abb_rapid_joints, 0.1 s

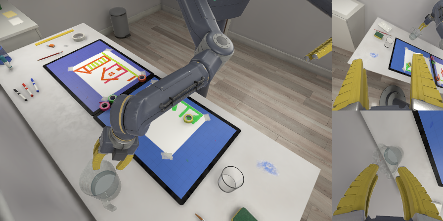R joints 73 -5 77 69 -59 -84 -31, 665 -621 960, 1 -46 -89, 7 89 -46, 48. L joints 56 46 -47 119 92 -71 -126, 605 115 1113, 44 -69 -57, -58 -71 41, 110. Camera 910 -495 1491, -59 15 -79, 25 97 -1
T_ROB_R: MoveAbsJ [73.4,-5.4,76.5,68.8,-59.3,-83.7,-31.1], vmax, fine, tool0;
T_ROB_R: g_MoveTo 47.7;
T_ROB_L: MoveAbsJ [55.5,45.9,-46.7,119.3,92.2,-70.7,-126.4], vmax, fine, tool0;
T_ROB_L: g_MoveTo 110.1;

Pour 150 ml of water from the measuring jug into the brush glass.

T_ROB_R: MoveAbsJ [74.9,-0.9,81.2,60.9,-58.3,-86.3,-26.4], vmax, fine, tool0;
T_ROB_R: g_MoveTo 46.6;
T_ROB_L: MoveAbsJ [55.5,45.9,-46.7,119.3,92.2,-70.7,-126.5], vmax, fine, tool0;
